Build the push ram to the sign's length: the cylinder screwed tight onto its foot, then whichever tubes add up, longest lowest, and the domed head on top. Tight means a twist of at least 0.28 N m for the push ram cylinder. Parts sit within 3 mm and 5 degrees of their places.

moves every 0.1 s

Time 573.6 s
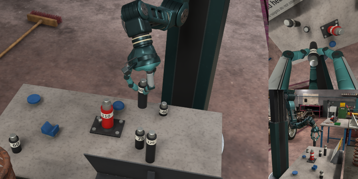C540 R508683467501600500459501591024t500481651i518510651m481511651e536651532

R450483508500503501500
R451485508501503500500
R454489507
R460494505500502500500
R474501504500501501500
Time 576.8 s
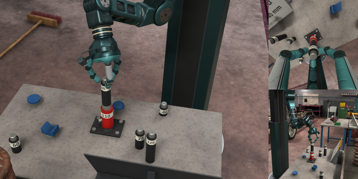C540 R480678470500600500470500596039t500472651i524514652m476514652e522646527

R509465493500509500500t500480501i516509501m484509501
R517473487500507500500t500485501i514508501m486508501
R528486478500504500500t500492501
R536499472500503500500
R539513470500503499500
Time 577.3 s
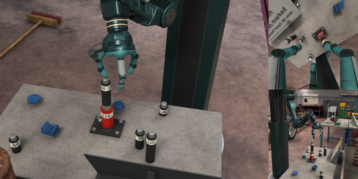C540 R491669462500600500480500598075t500454653i539523653m460523653e525646522

R537522471500504499500t500499500
R531533476500506500500
R525541480500508500500
R518548486499510500500
R512550490499512500500
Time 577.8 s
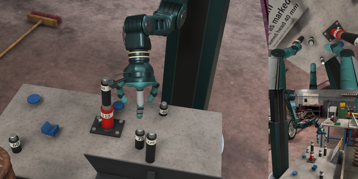C540 R507690450500600500494500600076t500453653i540523653m460523653e535649523

R507548495499513500500
R504543497499512500500
R502532499499509501500
R501520500500506501500
R500509500
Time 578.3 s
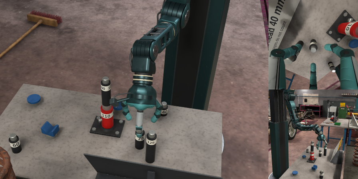C540 R509707448500600500511500599076t500453653i540523653m460523653e538650526

hold
R499500500499500500500
hold
hold
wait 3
R500501500
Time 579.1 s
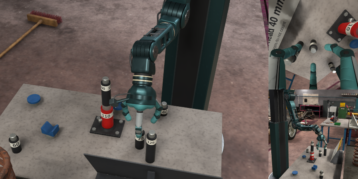C540 R509707448500600499511501599076t500453653i540523653m460523653e538650526

hold
hold
hold
R500508500t500506500i495497500m505497500
R500517500t500511500i490494500m510494500
R500524501t500512500i489494500m511494500
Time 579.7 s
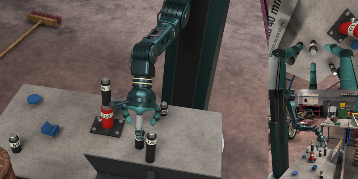C540 R509711448500600500511500599067t500458653i536521653m463521653e538650526

R500525500t500512500i489494500m511494500
R500522500t500513500i489494500m511494500
R500515500t500513500i489494500m511494500
R500508500t500513500i489493500m511493500
Rt500505498i493496497m507496497
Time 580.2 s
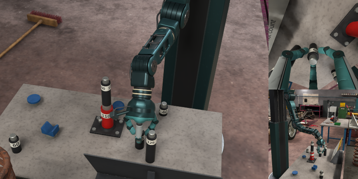C540 R508721448500600500511500599030t500478653i520512653m479512653e538650525

Rt500514493i481489490m519489490
Rt500523486i470483479m530483479
Rt500529482i465480472m535480472
R500499500t500531480i463478469m537479469
Ri462478468m537478469
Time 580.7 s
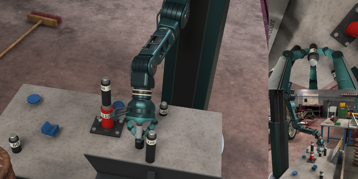C540 R509721449500600500511500599025t500480651i518510651m482510651e538650525

hold
hold
R500498500
hold
hold
hold
